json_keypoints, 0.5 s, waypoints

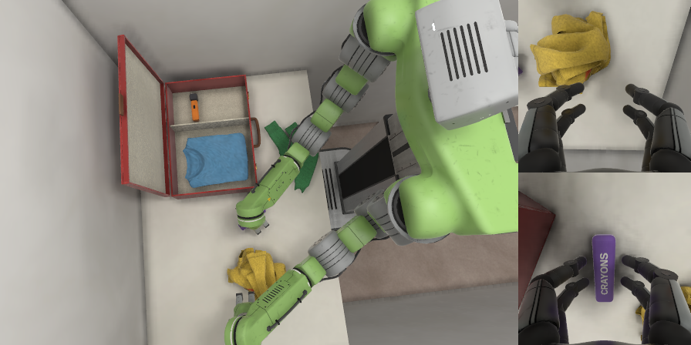R 423 142 24, 0 0 -100, -56 83 0, 50, tips 18 -33 147, 18 33 147, -18 33 147, -18 -33 146. L 469 438 159, 0 0 -100, 1 100 0, 59, tips 18 37 146, 18 -38 146, -18 -38 146, -18 38 146. Base. Camera 401 219 1257, -2 -19 -98, -99 12 -1
{"right": {"points": [423.3, 142.8, 143.5, 442.6, 113.2, 23.6, 403.4, 171.4, 23.5], "thumb": [18.4, -33.1, 146.6], "index": [18.4, 33.0, 146.7], "middle": [-18.4, 32.8, 146.6], "ring": [-18.4, -32.7, 146.2]}, "left": {"points": [468.8, 438.4, 279.4, 469.0, 477.6, 159.4, 468.4, 398.7, 159.5], "thumb": [18.4, 37.3, 146.2], "index": [18.4, -37.6, 146.3], "middle": [-18.4, -37.6, 146.3], "ring": [-18.4, 37.7, 146.4]}, "base": [0.0, 0.0, 0.000]}

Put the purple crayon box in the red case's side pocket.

{"right": {"points": [422.8, 141.8, 139.2, 439.6, 116.7, 19.2, 406.0, 166.6, 19.1], "thumb": [18.4, -28.0, 146.6], "index": [18.4, 27.9, 146.7], "middle": [-18.4, 27.7, 146.6], "ring": [-18.4, -28.6, 146.2]}, "left": {"points": [468.7, 438.6, 279.3, 468.9, 477.7, 159.3, 468.3, 398.9, 159.4], "thumb": [18.4, 37.6, 146.2], "index": [18.4, -37.2, 147.1], "middle": [-18.4, -37.2, 147.1], "ring": [-18.4, 37.3, 147.1]}, "base": [-0.1, 0.1, 0.000]}
